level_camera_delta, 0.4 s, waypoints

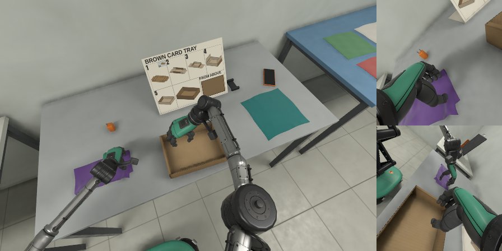R -51 658 317, -3 100 -1, -96 -4 -26, 44, tips 15 17 124, 21 76 125, 4 76 125, -13 76 122, -27 79 109. L -327 766 275, -1 100 3, 30 3 -95, 48, tips 15 -16 124, 21 -78 125, 4 -78 125, -12 -79 122, -28 -81 109. Base. Camera 1601, -3 86 51, 100 4 0

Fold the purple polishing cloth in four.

R500500500500500500499t500500500i500499500m500500500r500500500l500501500 L501519502500500500501t500501500i500500500m500500500r500500500l500500500 B500500500
